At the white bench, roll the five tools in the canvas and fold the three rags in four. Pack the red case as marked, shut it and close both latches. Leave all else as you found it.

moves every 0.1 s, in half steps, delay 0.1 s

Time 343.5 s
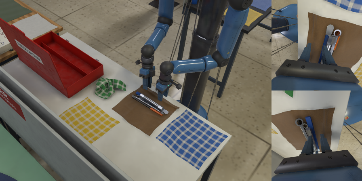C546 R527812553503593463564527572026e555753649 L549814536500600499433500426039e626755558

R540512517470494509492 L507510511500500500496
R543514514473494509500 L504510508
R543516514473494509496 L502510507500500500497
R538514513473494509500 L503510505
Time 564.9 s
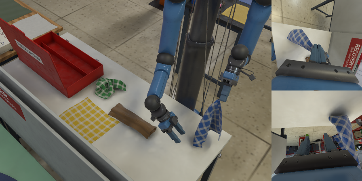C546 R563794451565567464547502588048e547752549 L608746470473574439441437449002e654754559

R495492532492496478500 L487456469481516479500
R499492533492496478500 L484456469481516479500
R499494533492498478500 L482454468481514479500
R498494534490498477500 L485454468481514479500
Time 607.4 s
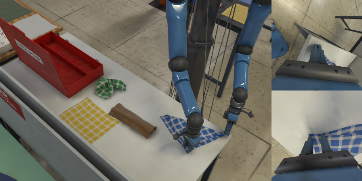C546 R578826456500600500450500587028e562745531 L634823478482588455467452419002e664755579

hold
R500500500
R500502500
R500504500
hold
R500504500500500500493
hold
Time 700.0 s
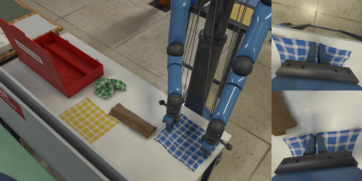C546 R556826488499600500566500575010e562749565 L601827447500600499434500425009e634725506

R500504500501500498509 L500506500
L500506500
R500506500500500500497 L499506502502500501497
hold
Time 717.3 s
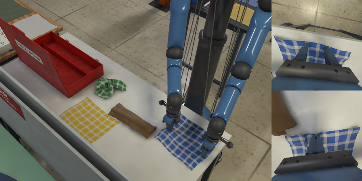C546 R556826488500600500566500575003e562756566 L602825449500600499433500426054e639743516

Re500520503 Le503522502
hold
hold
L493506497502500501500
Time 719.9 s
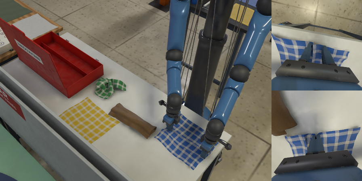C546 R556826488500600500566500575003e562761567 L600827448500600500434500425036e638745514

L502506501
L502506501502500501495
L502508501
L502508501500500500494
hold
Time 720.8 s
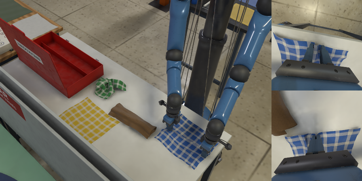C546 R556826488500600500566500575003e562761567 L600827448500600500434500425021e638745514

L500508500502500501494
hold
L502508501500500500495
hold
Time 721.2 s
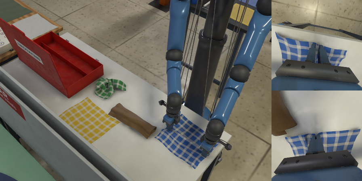C546 R556826488500600500566500575003e562761567 L600827448500600500434500425012e638745514

L502508501500500500494
hold
L502508504501500498495
L503508502501502498495
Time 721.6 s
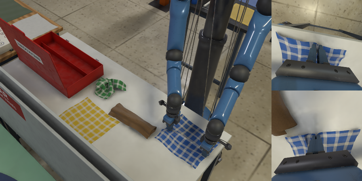C546 R556826488500600500566500575003e562761567 L600827448500600500434500425011e638745514

L502508501502502501495
L502508501502500501500
hold
hold
R499500502 L502504501
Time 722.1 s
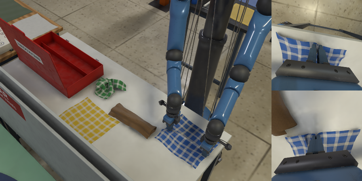C546 R556826488500600500566500575003e562761567 L600827448500600500433500425011e638745514

R499486502e500484503 L502490501e500486503
R500468500e500466500 L502472501e502468501
R501458498e500458500 L502458501e500458500
R502458501e500458500 L502456504e499460502
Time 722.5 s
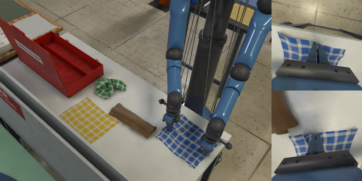C546 R556823487500600500566500575002e562757567 L600824447500600500433500425010e638742514

R500466503e500462500 L500466503e498460499
R500482503e500478500 L500482500e498474499
R500496500
hold
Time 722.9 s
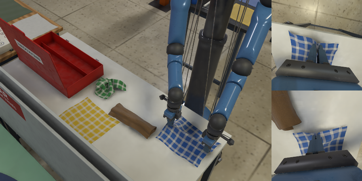C546 R556816488500600500566500575002e562750567 L600816448500600500433500425010e638734514

hold
hold
R492492514499502502500 L506492492497502500500
R483486527498504503500 L512484479496504502500
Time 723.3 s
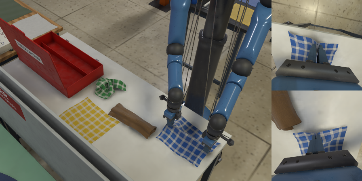C546 R556816488500600500566500575002e562750567 L600817448500600500433500425010e638734514

R476482537495506503500 L518480468496504505500
R468480546496508505500 L525474459495506503500
R468476546495508506500 L524474460493508505500
R476482537496506505500 L518480468495506503500
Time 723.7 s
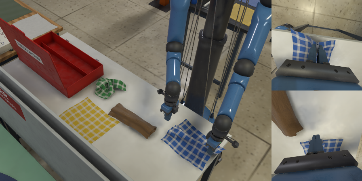C546 R551812495498600497570504572000e562753576 L604812441497600498431496428011e640733512

R489492517
L500498497
hold
R500500500 L500500500
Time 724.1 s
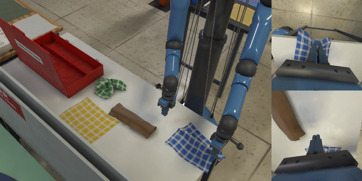C546 R548809500495600495571506570000e562754582 L606810437495600495429493430011e642733511

hold
hold
R512500492500500500509
R526504480501502498521
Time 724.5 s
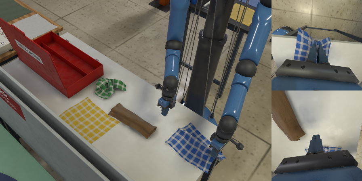C546 R548810500495600496571506570000e562754582 L606810437495600495429494430011e642733511

R538506472502502497500
R545506467502502497535
R549508465502502497500
R549508465502502497526
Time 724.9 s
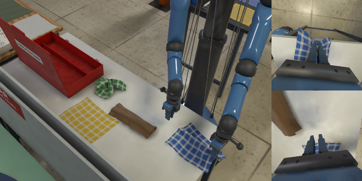C546 R556811494497600497572504569023e563752576 L606810437495600495429494430011e642733511

R549506465502502497500
R547506466502502497508
R537504473
R525502482501500498500
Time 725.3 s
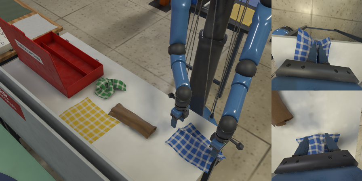C546 R566813486499600499573501568056e565750566 L606810437495600495429494430011e642733511

R515502491
R504500498
hold
hold
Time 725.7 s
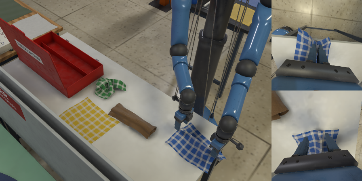C546 R570813483499600500574500568056e566748563 L606810437495600495429494430011e642733511

R504510501498500499495
R512520502498500499489
R516528502
R517532501501500498486
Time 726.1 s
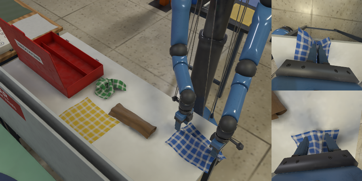C546 R571815484500600500574500568056e566748563 L606810437495600495429494430011e642733511

R514536501
R509536502
R504530501
R502520501
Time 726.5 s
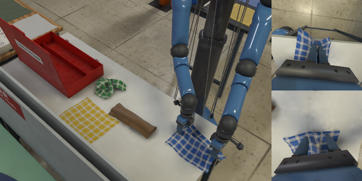C546 R574823484501600500574499568056e567748561 L606810437495600495429494430011e642733511

R502510501
hold
R500500500500500500497
hold
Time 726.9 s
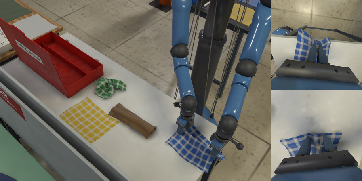C546 R574826484501600500574499568042e567747561 L606810437495600495429494430011e642733511

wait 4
R499502502500500500503
hold
R500502500500500500513
hold
hold
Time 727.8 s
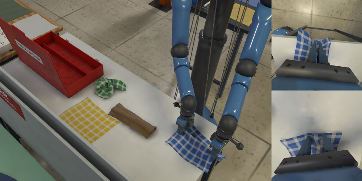C546 R574826484501600500574500568041e567747561 L606810437495600495429494430011e642733511

hold
R499504502500500500510
hold
hold
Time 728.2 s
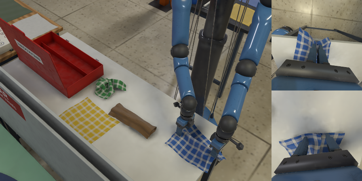C546 R574826484500600500574500568062e567747561 L606810437495600495429494430011e642733511

R502502501
R502504501500500500510
hold
hold
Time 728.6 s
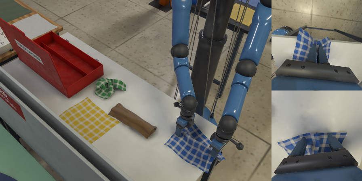C546 R574826484500600500574500568072e567747561 L606810437495600495429494430011e642733511

hold
R499504502501500498510
hold
R499504502500500500500
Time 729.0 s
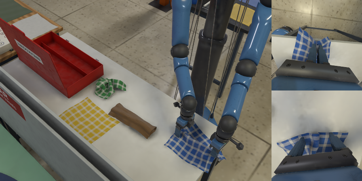C546 R574826484501600500574500568082e567747561 L606810437495600495429493430011e642733511

hold
R502504501500500500510
hold
hold
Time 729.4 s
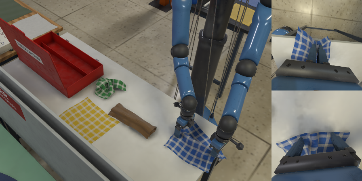C546 R574826484500600500574500568091e567747561 L606810437495600495429494430011e642733511

hold
hold
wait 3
R497488500
R494478498
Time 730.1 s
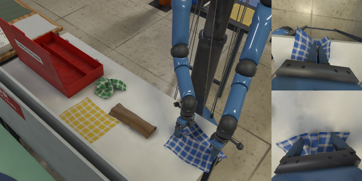C546 R574826484500600500574500568091e567747561 L606810437495600495429494430011e642733511

R493474497
R494474498
R497482500
hold
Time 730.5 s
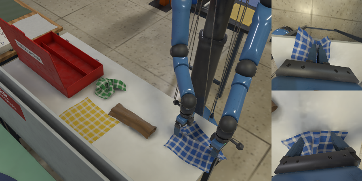C546 R573821483500600500574500568092e567748562 L606810437495600495429494430011e642733511

hold
hold
R495504496502504501466
R493508497502508501460
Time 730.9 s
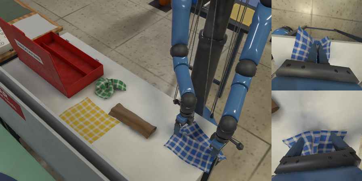C546 R573820483500600500574500567092e567748562 L606810437495600495429494430011e642733511

R491510498500508500460
R490514497500508500460
R491516495500504500460
R492516494500500500463
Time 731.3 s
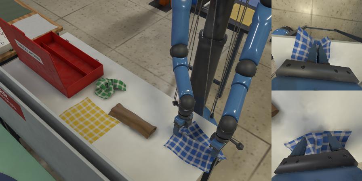C546 R571823482500600501578500563063e566747560 L606810437495600495429494430011e642733511

R494514495
R497510495
hold
hold
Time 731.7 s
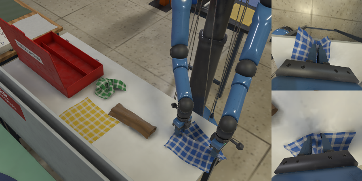C546 R570826481500600501578500563034e566746558 L606810437495600495429494430011e642733511

R499500502
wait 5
R500502500
hold
hold
R500502500500500500493
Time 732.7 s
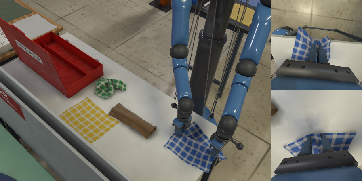C546 R569826481500600500578500563034e566746558 L606810437495600495429494430011e642733511

hold
hold
R500502500500500500504
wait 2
R502504501501500498496
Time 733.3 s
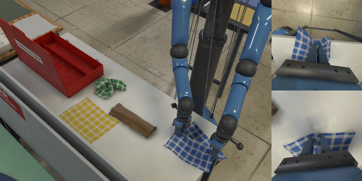C546 R569826481500600500578500563027e566746558 L606810437495600495429494430011e642733511

hold
R499502502500500500500
hold
hold
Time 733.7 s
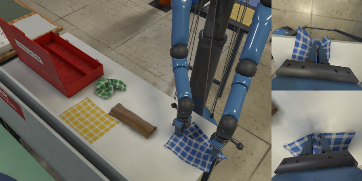C546 R569826481500600501578500563023e566746557 L606810437495600495429494430011e642733511

R502504501
R502504501500500500495
hold
hold
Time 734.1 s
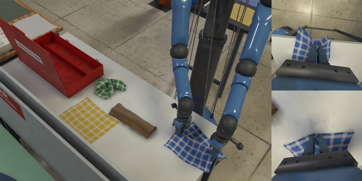C546 R570826481500600500578500563018e566746557 L606810437495600495429494430011e642733511

hold
R499504502500500500495
hold
R500506503
hold
R500506503501500498495
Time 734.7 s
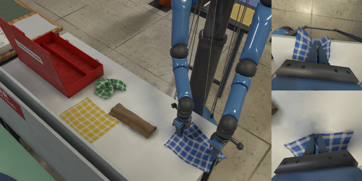C546 R569826481500600500578500563013e566746558 L606810437495600495429493430011e642733511

hold
hold
hold
R499504502500500500497
hold
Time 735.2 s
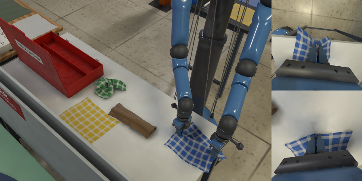C546 R570826481500600500578500563008e566746557 L606810437495600495429494430011e642733511

hold
hold
hold
R500504503502500501490
hold
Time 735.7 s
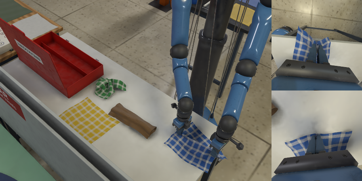C546 R570826481500600500578500563005e566746558 L606810437495600495429493430011e642733511

hold
hold
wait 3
R499504502501500498510
hold
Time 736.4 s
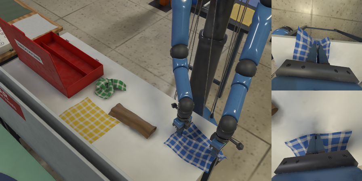C546 R570826481499600501578500563004e566746557 L606810437495600495429494430011e642733511

hold
R500504503
R500502503
hold
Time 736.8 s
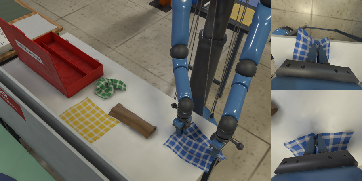C546 R570826481500600501578499563014e566746557 L606810437495600495429494430011e642733511

R499502502500500500510
hold
hold
hold
R500502500500500500510
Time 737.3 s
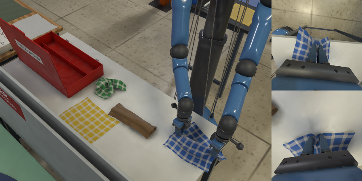C546 R569826481500600501578500563024e566746557 L606810437495600495429494430011e642733511

hold
hold
hold
R500500500500500500512
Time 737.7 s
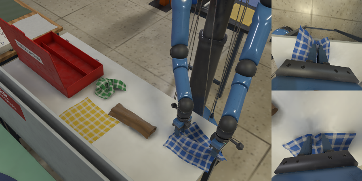C546 R569826481500600501578500563034e566746557 L606810437495600495429494430011e642733511

hold
hold
R499502502
hold
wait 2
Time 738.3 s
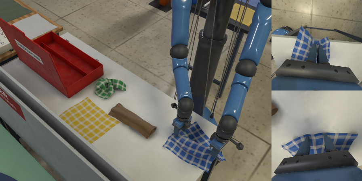C546 R569826481500600501578500563045e566746558 L606810437495600495429494430011e642733511

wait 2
R497494498500500500497
R493488492498500499495
R489490488498500499496
R486496489
R491500493
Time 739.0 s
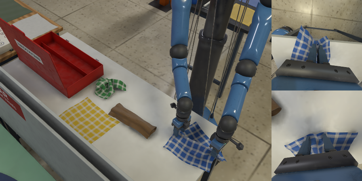C546 R568825480500600500578500563041e565746557 L606810437495600495429494430011e642733511

R497500498
hold
R500498500
hold
hold
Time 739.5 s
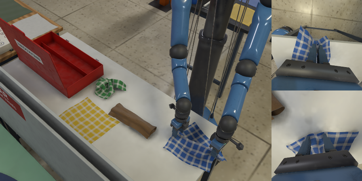C546 R567825479500600500577500563042e565745556 L606810437495600495429494430011e642733511

R501506496500502500496
R501510493
hold
R498502499
